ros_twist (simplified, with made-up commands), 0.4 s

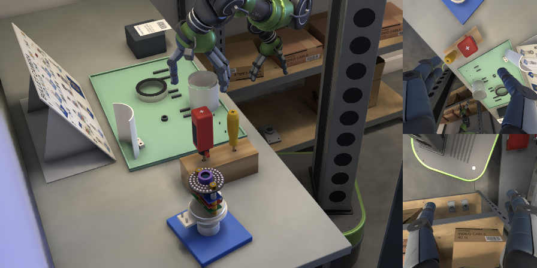R 116 -246 656, 6 15 -99, 91 40 12, 126, tips 0 -75 146, 12 74 147, -12 74 147. L 351 530 1153, -3 3 -100, 96 -27 -3, 104, tips 0 61 145, 12 -59 147, -12 -59 147. Base. Camera 298 1639 1902, 4 -77 -63, -100 -1 -4

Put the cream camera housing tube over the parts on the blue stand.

right_twist: {linear: {x: 0.000, y: 0.000, z: 0.000}, angular: {x: 0.00, y: 0.00, z: 0.00}}
right_gripper: {position: 0.126}
right_thumb: {thumb_x: 0.000, thumb_y: 0.000, thumb_z: 0.000}
right_index: {index_x: 0.000, index_y: 0.000, index_z: 0.000}
right_middle: {middle_x: 0.000, middle_y: 0.000, middle_z: 0.000}
left_twist: {linear: {x: 0.016, y: -0.225, z: -0.068}, angular: {x: 0.00, y: -0.01, z: -0.66}}
left_gripper: {position: 0.104}
left_thumb: {thumb_x: 0.000, thumb_y: 0.000, thumb_z: 0.000}
left_index: {index_x: 0.000, index_y: 0.000, index_z: 0.000}
left_middle: {middle_x: 0.000, middle_y: 0.000, middle_z: 0.000}
cmd_vel: {linear: {x: 0.000, y: 0.000}, angular: {z: 0.000}}
